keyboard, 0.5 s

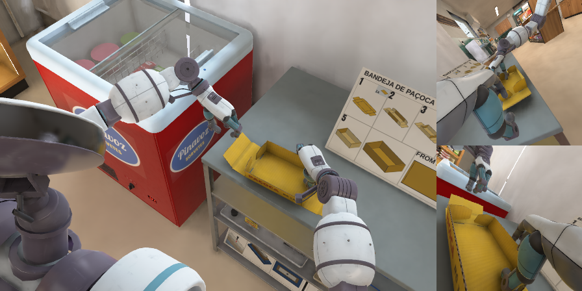R 231 1091 775, -5 91 42, -14 -42 89, 48, tips 19 10 143, 21 102 151, 9 55 93. L -16 1045 886, 21 97 -14, -80 26 55, 25, tips 24 -27 133, 25 -90 135, 9 -54 93. Base. Camera 1122, -3 78 62, 100 4 0

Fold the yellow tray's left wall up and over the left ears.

R> z11 thumb 1 0 1 index 0 0 1 L> a8 r1 w5 thumb 0 1 0
